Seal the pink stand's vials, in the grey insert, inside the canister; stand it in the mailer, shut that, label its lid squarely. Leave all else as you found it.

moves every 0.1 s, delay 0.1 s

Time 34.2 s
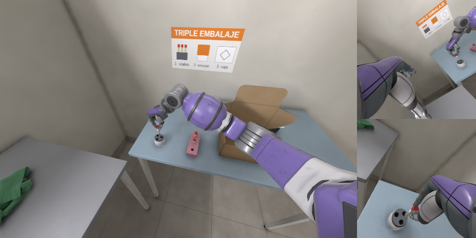C542 R473605352500600500414500551004t515533624i516558626m507545562r490543555e557573305 L393544283505597525479526406096t515512623i521394624m504394625r487393622e388513175

hold
hold
hold
R500501499501500501500
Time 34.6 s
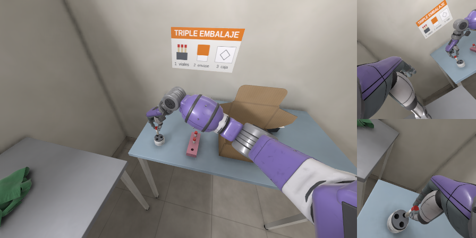C542 R472607353500600500414500551004t515533624i516558626m507545562r490543555e557574305 L393544283505597525479526406096t515512623i521394624m504394625r487393622e388513175

R499503498501500502500
R499504498501500502500
R500504499
R500504500
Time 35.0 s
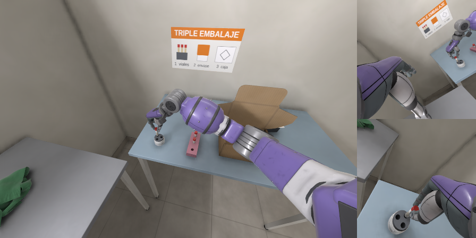C542 R472608352498600502414497551004t515533624i516558626m507545562r490543555e558575304 L393544283505597525479526406096t515512623i521394624m504394625r487393622e388513175

R500505500
R500504500
hold
hold
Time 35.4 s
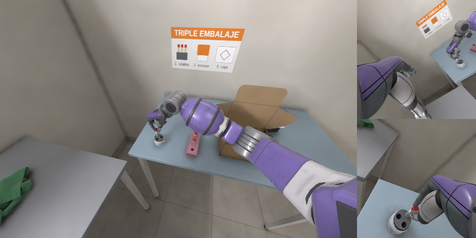C542 R472610352498600502414497551004t515533624i516558626m507545562r490543555e558575304 L393544283505597525479526406096t515512623i521394624m504394625r487393622e388513175

R500507500
R500513500
R500517500
R500515500t501509497i501491497
R500510500t500503499i500497499
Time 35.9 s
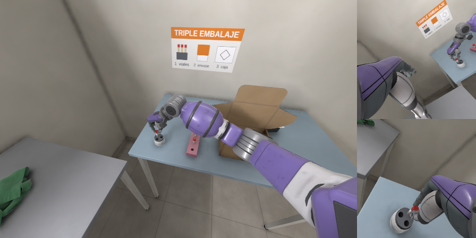C542 R472615352498600502414497551004t515533624i516558626m507545562r490543555e557578302 L393544283505597525479526406096t515512623i521394624m504394625r487393622e388513175

Rt500499500i500501500
Rt500499500i500501500
Rt500498500i500502500
Rt500498500i500502500
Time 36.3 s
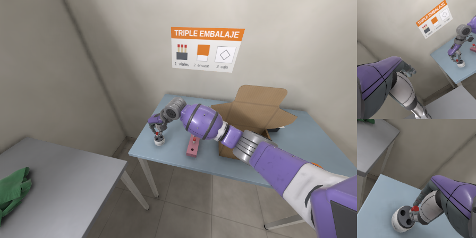C542 R472617352498600502414497551006t515531624i516560626m507545562r490543555e557578302 L393544283505597525479526406096t515512623i521394624m504394625r487393622e388513175

Rt500495500i499506500m500500502r500499502
Rt500497500r500499505
Rm500499507r500499505
Rm500497506r500499505
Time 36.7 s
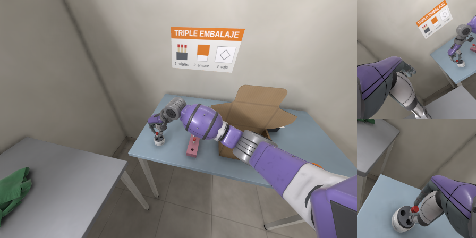C542 R472617352498600502414497551013t515527624i515565626m507545564r490542559e557578302 L393544283505597525479526406096t515512623i521394624m504394625r487393622e388513175

Rm500499507r500499505
Rm499500505r500499505
hold
Rm500500502
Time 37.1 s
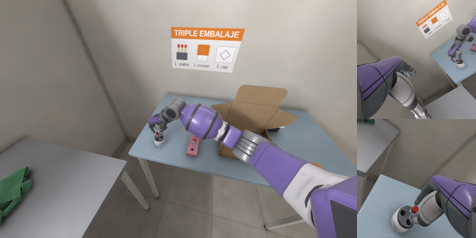C542 R472617352498600502414497551013t515527624i515566626m506543572r490541565e557578302 L393544283505597525479526406096t515512623i521394624m504394625r487393622e388513175

Rm500500502
R500498500
R502490499
R506481499
R521477498
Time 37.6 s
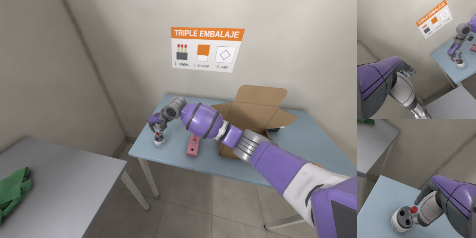C542 R473613352498600502414497551013t515527624i515566626m506543574r490540566e559577303 L393544283505597525479526406096t515512623i521394624m504394625r487393622e388513175

R538478496500500499500t500499500i500501499e536488499
R550481494499500499500
R554485493t500498500i500502500
R556495492
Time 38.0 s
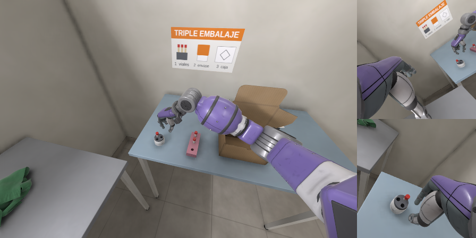C542 R491605350498600502414498551014t515526624i515567625m506543575r490540566e575572300 L393544283506597525479526406096t515512623i521394624m504394625r487393622e388513175

R555503493499500499500i500502500
R553512493t500499500
R548516494499499499500
R541517495
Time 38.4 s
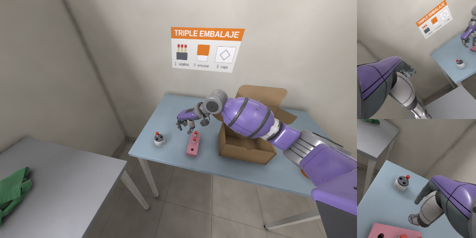C542 R515609346500600501414499551016t515525624i515569625m506543575r490540566e593569291 L393544283506597525479526406096t515512623i521394624m504394625r487393622e388513175

R529512496499500499500
R516508498
hold
R501501500
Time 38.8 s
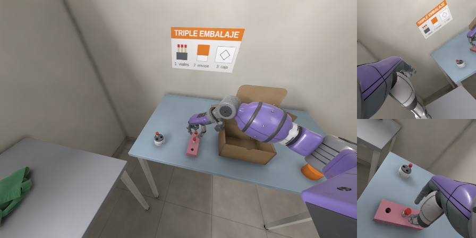C542 R521612346500600500414500551016t515525624i515569625m506543575r490540566e599567287 L393544283505597525479526406096t515512623i521394624m504394625r487393622e388513175

hold
Rt500503500i500498500
R498505498t500504500i500496500
R496511496t500502500i500499500
R496516496t501506499i501495499m500500498r500500499
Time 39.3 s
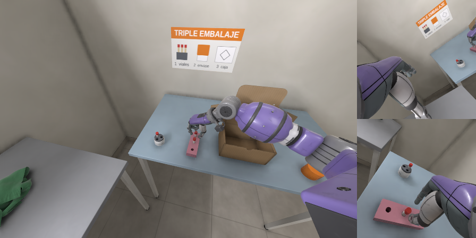C542 R520613345500600500414500551012t515528624i515567625m506543575r490540566e598568287 L393544283505597525479526406096t515512623i521394624m504394625r487393622e388513175

R499515498t501500500i499500500m500501500r500500501
R500510499t500504499i500496499m500500499r500500499
Rt499499501i499501501m500500501r500500501
Rt500501500i500499500
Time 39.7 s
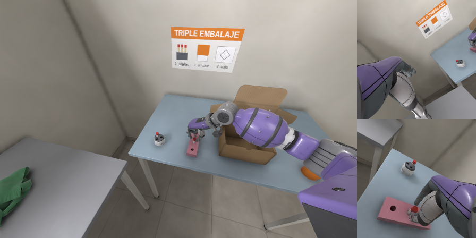C542 R520618344500600500414500551009t515530624i515564625m506544574r490540565e598569286 L393544283505597525479526406096t515512623i521394624m504394625r487393622e388513175

Rt501505499i501495499m500500498r500500498
Rt500503500i500496500m500500501r500499500
Rt500503501m500500501r500500501
Rt499498501i499502501r500500501
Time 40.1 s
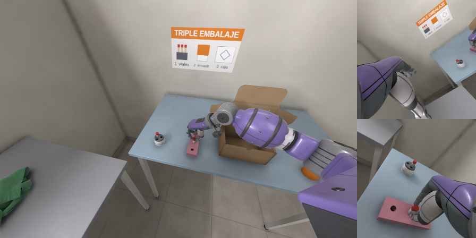C542 R520618344500600500414500551005t515533624i515562625m506543574r490540566e598569286 L393544283505597525479526406096t515512623i521394624m504394625r487393622e388513175

Rt500502499i500498499m500500499
Rt501510497i502490497m500500497r500500497
Rt501513496i502488496
Rm500500497r500500497
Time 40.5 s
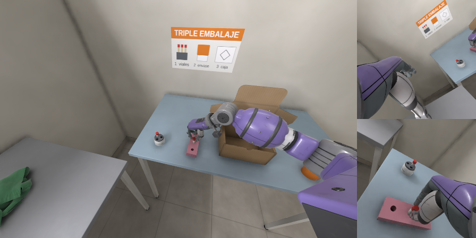C542 R520618344500600500414500551003t515534624i516560625m506543573r490540564e598569286 L393544283505597525479526406096t515512623i521394624m504394625r487393622e388513175

Ri501490497m500500497r500500497
Rm500500497r500500497
Rm500500497r500500497
hold
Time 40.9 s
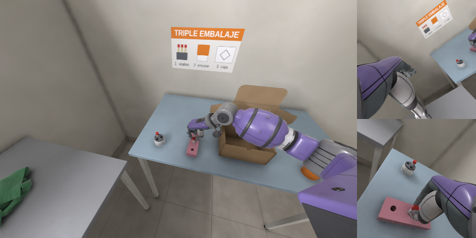C542 R520618344500600500414500551002t515535624i516560625m507544569r490540561e598569286 L393544283505597525479526406096t515512623i521394624m504394625r487393622e388513175

Rm500500497r500501497
R500498500
R500490500m500500497r500501498
R498480500
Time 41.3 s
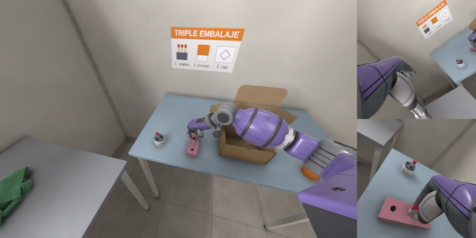C542 R520617344500600500414500551002t515535624i516560625m507544566r490541557e598569286 L393544283505597525479526406096t515512623i521394624m504394625r487393622e388513175

R488475501500498500500m500501497r500501499
R476476501500496500500
R461481502500494500500
R452486502500492500500r500501499
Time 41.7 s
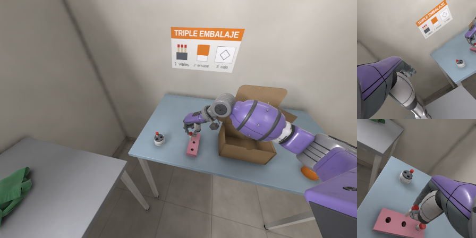C542 R511607345500600500412500547003t515535624i516560625m507545563r490542557e592569292 L393544283505597525479526406096t515512623i521394624m504394625r487393622e388513175

R447488502500491500500
R447489502500492500500
R448489502500492500500
R449490502500492501500
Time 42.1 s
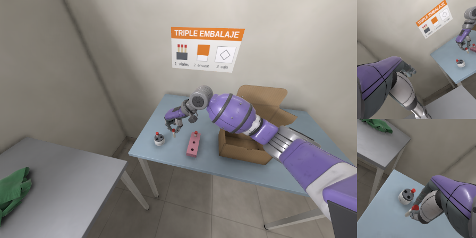C542 R489603346500600500407500536003t515535624i516560625m507545563r490543556e573571302 L393544283505597525479526406096t515512623i521394624m504394625r487393622e388513175

R453495502500493501500
R460502502500494500500
R475513501501496500500
R490519500
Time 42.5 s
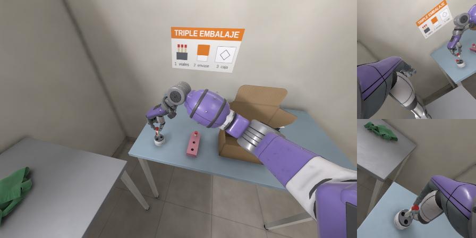C542 R473603346500600500404500527003t515535624i516560625m507545563r490543556e559571306 L393544283505597525479526406096t515512623i521394624m504394625r487393622e388513175

R499516499
hold
R501500501500500500500
hold
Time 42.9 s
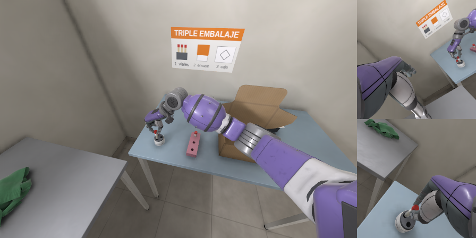C542 R472607346500600500404500527003t515535624i516560625m507545563r490543556e559573305 L393544283505597525479526406096t515512623i521394624m504394625r487393622e388513175

R500500500
R500501500500500501500
R501502499502500504500e509502497
R503503498503500507500
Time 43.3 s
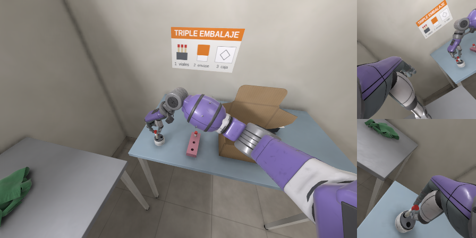C542 R472607346498600501404498527003t515535624i516560625m507545563r490543556e560573305 L393544283505597525479526406096t515512623i521394624m504394625r487393622e388513175

R503504498
R501504499501500502500
R500504500
R500505500
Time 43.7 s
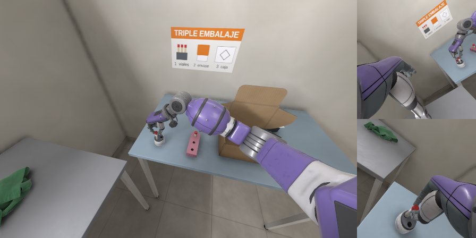C542 R473609346493600503404493527003t515535624i516560625m507545563r490543556e563575303 L393544283505597525479526406096t515512623i521394624m504394625r487393622e388513175

hold
R500502500
hold
hold
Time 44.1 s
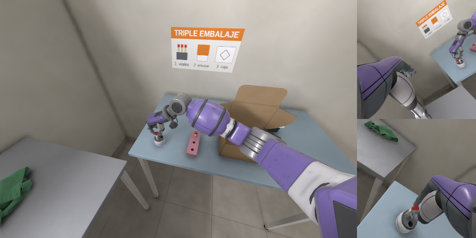C542 R473610346493600503404493527003t515535624i516560625m507545563r490543556e563575303 L393544283505597525479526406096t515512623i521394624m504394625r487393622e388513175

R500506500
R500513500
R500517500
R500516500t501508498i501493498
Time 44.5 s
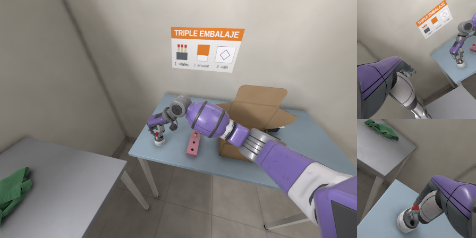C542 R473615346493600503404493527003t515535624i516560625m507545563r490543556e562577302 L393544283505597525479526406096t515512623i521394624m504394625r487393622e388513175

R500510500t500503499i500497499
Rt500499500i500501500
Rt500499500i500501500
Rt500498500i500502500
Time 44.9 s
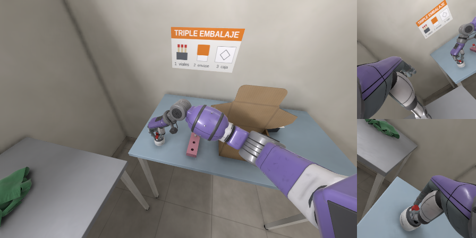C542 R473617346493600503404493527005t515533624i515562625m507545563r490543556e562578301 L393544283505597525479526406096t515512623i521394624m504394625r487393622e388513175

Rt500498500i500502500
Rt500498500i500502500
Rt500497500m500499503r500499503
Rt500497500i499501500m500500504r500499505
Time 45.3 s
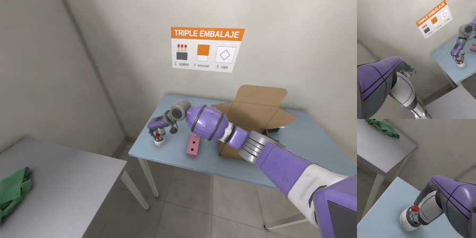C542 R473617346493600503404493527009t515530624i516564625m507544564r490542557e562578301 L393544283505597525479526406096t515512623i521394624m504394625r487393622e388513175

Ri499501500m500497506r500499505
Rm500500506r500499506
Rt500499500i500501500r500499505
Rm499501504r500499504
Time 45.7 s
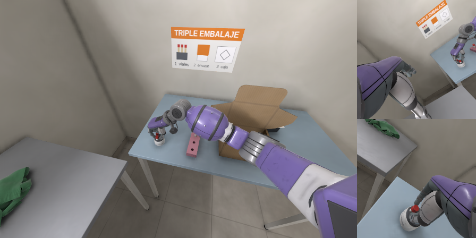C542 R473617346493600503404493527011t515529624i515565625m507543570r490541564e562578301 L393544283505597525479526406096t515512623i521394624m504394625r487393622e388513175

R500498500
R502490500r500499501
R507482501500502500500t500499500i500501500m500500502
R523485505500507500500
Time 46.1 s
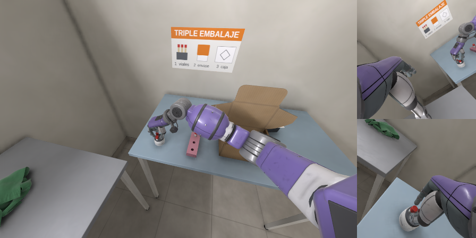C542 R475612346493600503405493529012t515528624i515567625m506543573r490540566e563577302 L393544283506597525479526406096t515512623i521394624m504394625r487393622e388513175

R541494509499512499500t501498500i500501500
R553500511498515498500
R555500511498516498500t500498500i500501500
R556501511498517498500
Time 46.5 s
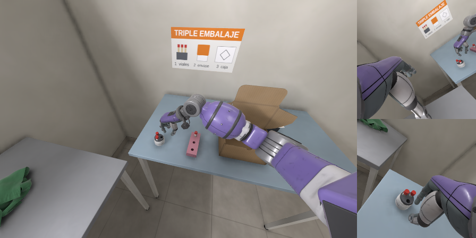C542 R493612350496600503412495546014t515526624i515568625m506543574r490540566e578575297 L393544283506597525479526406096t515512623i521394624m504394625r487393622e388513175

R554501511498516498500i500501500
R554501511498516498500t500499500
R550500510499515498500i500501500
R543501509499513498500
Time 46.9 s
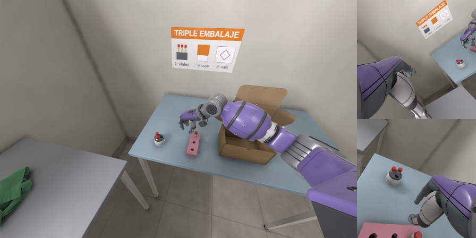C542 R518612355499600501426499567016t515525624i515569625m506543574r490540566e591571291 L393544283506597525479526406096t515512623i521394624m504394625r487393622e388513175

R530501507499509499500
R517500504
R506500501
hold
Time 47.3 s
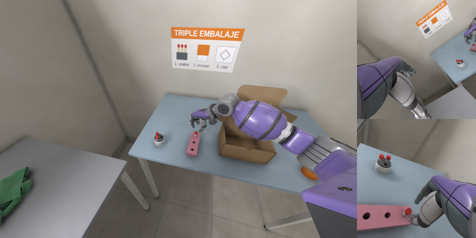C542 R524612356499600500430500571016t515525624i515569625m506543574r490540566e596569288 L393544283505597525479526406096t515512623i521394624m504394625r487393622e388513175

hold
R497506498t500504500i500496500
R496512497t500503500e499502500
R496516497t500501500i499499500
R498514499t500501500i500499500
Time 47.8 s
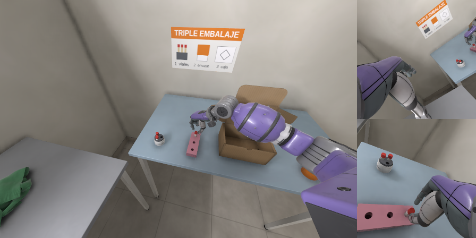C542 R523616355500600500430500571012t515528624i515566625m506543574r490540566e595570288 L393544283505597525479526406096t515512623i521394624m504394625r487393622e388513175

R499509500t500505499i500495499m500500499r500500499
R500504500t500499500i500499500m500501500r500500501
Rt500503500i500495499r500500499
Rt500499501i500500501m500500501r500500501
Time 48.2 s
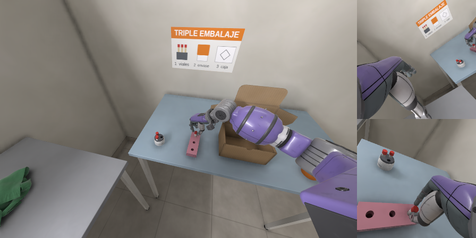C542 R523618355500600500430500571010t515529624i515564625m506544574r490540566e595571288 L393544283505597525479526406096t515512623i521394624m504394625r487393622e388513175

Rt500503501i500497501
Rt500503500i500497500
Rt500505500i500494500
Rt500505500i501493500
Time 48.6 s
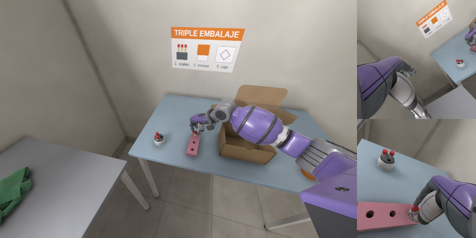C542 R523618355500600500430500571005t515532625i515560626m506543574r490540566e595571288 L393544283505597525479526406096t515512623i521394624m504394625r487393622e388513175

Rt500501500i500498500
Rt500505498i501495497m500500499r500500499
Rt501510497i501491496m500500497r500500497
Rt501512496i502490496
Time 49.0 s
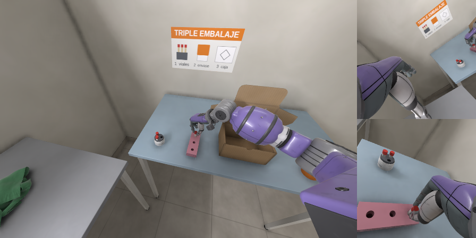C542 R523618355500600500430500571004t515532624i516559625m506544573r490540565e595571288 L393544283505597525479526406096t515512623i521394624m504394625r487393622e388513175

Rm500500497r500500497
Rt501512497i502490497m500500497r500500497
Rt501511497m500500497r500500497
Rm500500497r500500497
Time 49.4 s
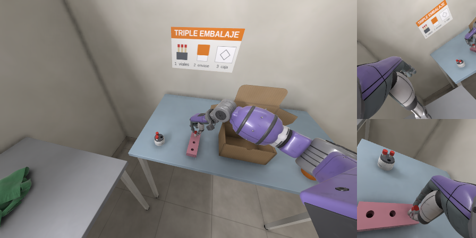C542 R523618355500600500430500571003t515534624i516559625m506544569r490540561e595571288 L393544283505597525479526406096t515512623i521394624m504394625r487393622e388513175

hold
Ri501489496m500500497r500501497
R500498500
R500490500
R499480500500501500500t502511497m500500497r500501498
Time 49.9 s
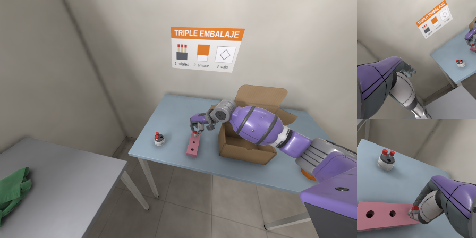C542 R523618355500600500430500571003t515533624i516559625m506544566r490541558e595570288 L393544283505597525479526406096t515512623i521394624m504394625r487393622e388513175

R489475499500505500500
R477476498500510500500
R462481496500515500500m500501498r499502499
R453486495500519500500
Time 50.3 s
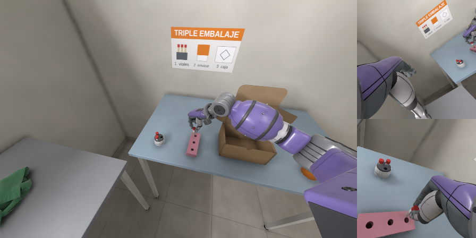C542 R517608355500600500437500578003t515533624i516559625m507544564r490542556e590571292 L393544283505597525479526406096t515512623i521394624m504394625r487393622e388513175

R448488494500521500500
R448489494500522500500
R448488494500522500500
R450490494500521499500
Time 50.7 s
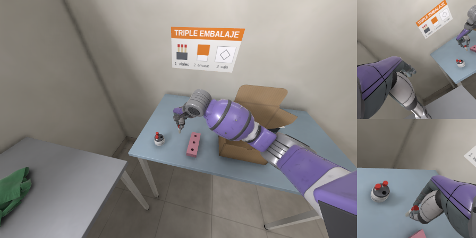C542 R496603352499600500463500593003t515533624i516559625m507545562r489544555e568577300 L393544283505597525479526406096t515512623i521394624m504394625r487393622e388513175

R453495494500519499500
R459503495500516500500
R476513497500510500500e474503499
R492519499
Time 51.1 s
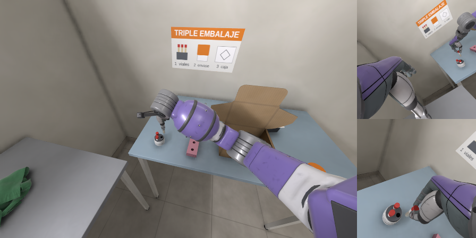C542 R478602350500600500487500599003t515533624i516559625m507545562r489544555e549579302 L393544283505597525479526406096t515512623i521394624m504394625r487393622e388513175

R501515500
hold
hold
hold
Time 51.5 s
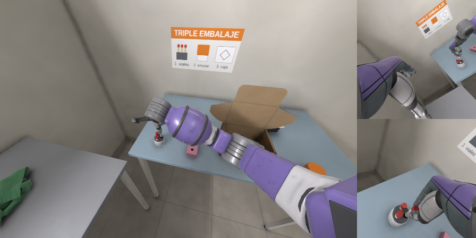C542 R477607350500600500488500599003t515533624i516559625m507545562r489544555e549580301 L393544283505597525479526406096t515512623i521394624m504394625r487393622e388513175

R500501500501500500500
R500503499502500501500
R500504499
R500504500
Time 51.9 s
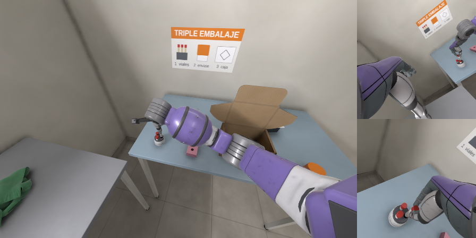C542 R477608350499600501489499599003t515533624i516559625m507545562r489544555e550581300 L393544283505597525479526406096t515512623i521394624m504394625r487393622e388513175

R500505500
R500505500
R501504500
hold
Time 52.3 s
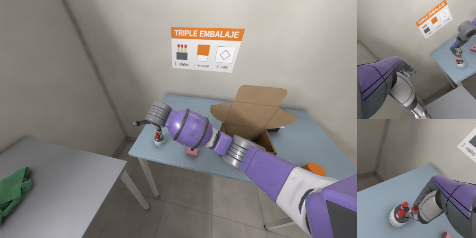C542 R477610350499600501488498599003t515533624i516559625m507545562r489544555e550582300 L393544283505597525479526406096t515512623i521394624m504394625r487393622e388513175

R500500500
hold
hold
hold
R500507500
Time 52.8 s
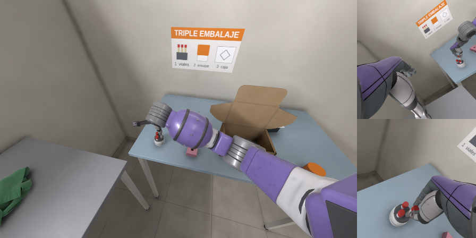C542 R477610350499600501488498599003t515533624i516559625m507545562r489544555e550582300 L393544283505597525479526406096t515512623i521394624m504394625r487393622e388513175

R500513500
R500517500
R500515500t501509498i501492498
R500511499t500503499i500497499
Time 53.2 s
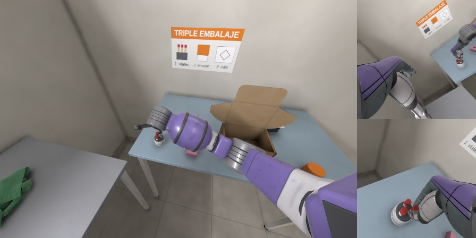C542 R477616350499600501488499599004t515533624i516559625m507545562r489544555e550584298 L393544283505597525479526406096t515512623i521394624m504394625r487393622e388513175

Rt500499500i500501500
Rt500498500i500501500
Rt500498500i500502500
Rt500498500i499502500
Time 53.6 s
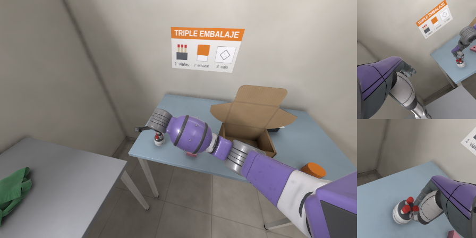C542 R477617350499600501488498599007t515531625i516561626m507545562r489544555e550584298 L393544283505597525479526406096t515512623i521394624m504394625r487393622e388513175

Rt500496500i499504500
Rt500497500m500500502r500498503
Ri500503500m500499507r501497506
Rm500499505r501498507
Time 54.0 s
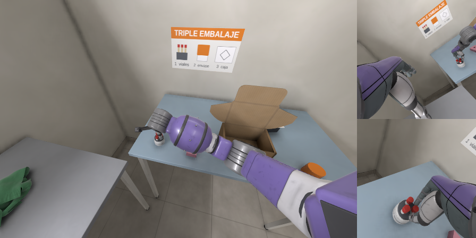C542 R477617350499600501488498599012t515528625i515565626m507544566r490541559e550584298 L393544283505597525479526406096t515512623i521394624m504394625r487393622e388513175

Rm500499507r501498506
Rm500500505r500499505
Rm500500505
hold
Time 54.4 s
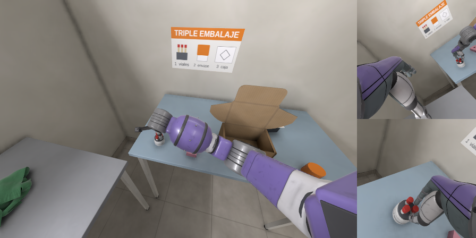C542 R477617350499600501488498599012t515528625i515566626m507543572r490540565e550584298 L393544283505597525479526406096t515512623i521394624m504394625r487393622e388513175

Rm499500502
R500499500
R500492500
R500483501m500500501
R500475500
